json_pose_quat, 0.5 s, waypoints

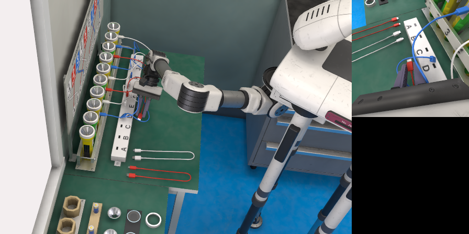R 673 211 848, -16 62 -77, 93 35 8, 17. Base. Camera 24 1297 2285, 28 -60 -75, -84 -53 12
{"arm": {"position": [0.673, 0.211, 0.848], "rotation": [0.256, -0.527, -0.780, -0.222], "gripper": 0.017}, "base": [0.000, 0.000, 0.000]}

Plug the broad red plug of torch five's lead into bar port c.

{"arm": {"position": [0.661, 0.228, 0.896], "rotation": [-0.039, -0.307, -0.919, -0.244], "gripper": 0.009}}
